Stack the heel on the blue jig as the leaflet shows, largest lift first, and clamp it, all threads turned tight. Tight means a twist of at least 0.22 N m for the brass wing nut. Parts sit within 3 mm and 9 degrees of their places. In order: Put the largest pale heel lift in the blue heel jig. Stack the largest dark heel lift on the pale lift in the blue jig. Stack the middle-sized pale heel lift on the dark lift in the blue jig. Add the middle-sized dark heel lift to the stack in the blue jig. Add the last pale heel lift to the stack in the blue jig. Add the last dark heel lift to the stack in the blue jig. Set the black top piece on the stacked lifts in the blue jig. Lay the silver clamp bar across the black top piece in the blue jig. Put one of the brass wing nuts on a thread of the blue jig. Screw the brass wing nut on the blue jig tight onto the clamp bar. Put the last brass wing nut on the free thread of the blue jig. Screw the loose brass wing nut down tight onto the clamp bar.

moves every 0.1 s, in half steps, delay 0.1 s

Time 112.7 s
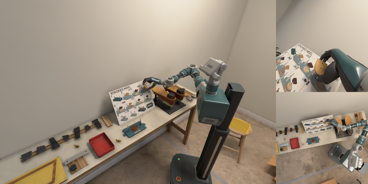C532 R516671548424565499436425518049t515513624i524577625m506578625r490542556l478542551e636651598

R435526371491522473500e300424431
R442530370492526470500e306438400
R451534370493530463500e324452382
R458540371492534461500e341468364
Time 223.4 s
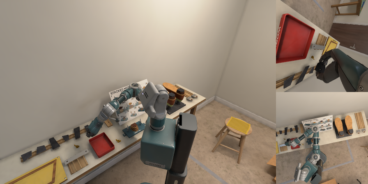C532 R414696433433563541478535409034t515521624i524570625m506571625r490543556l478542551e493657508

R452522388462544473500
R457520395459546469500e409518412
R460522399458546467500e423520415
R462520404458548467500
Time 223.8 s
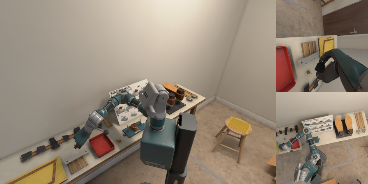C532 R405701412460584538455518413034t515521624i524570625m506571625r490543556l478542551e470661491

R463526407456546468500
R465536417456544472500
R471552426458540477500
R479572446468530484500
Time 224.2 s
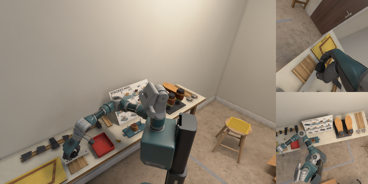C532 R398708394490598517432506427034t515521624i524570625m506571625r490543556l478542551e460668476

R488582461477520491500
R496572480488510497500
R500548491e506526496
R501524498e504508502
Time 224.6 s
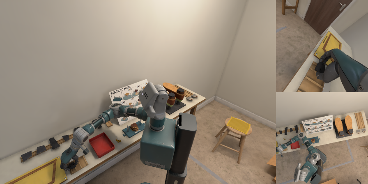C532 R396723386498600504423501436034t515521624i524570625m506571625r490543556l478542551e459680471

R501508498
hold
R501498498499500502500
hold
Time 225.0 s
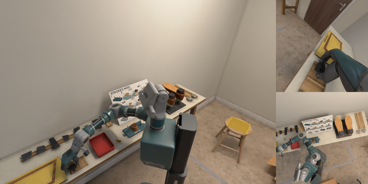C532 R396725386497600504423500436034t515521624i524570625m506571625r490543556l478542551e459681471

hold
R502506496
R502514496
R503516499
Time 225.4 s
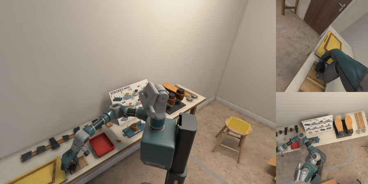C532 R396725386496600503423499436034t515521624i524570625m506571625r490543556l478542551e460681471

R503510499
R501506498
hold
R501500498
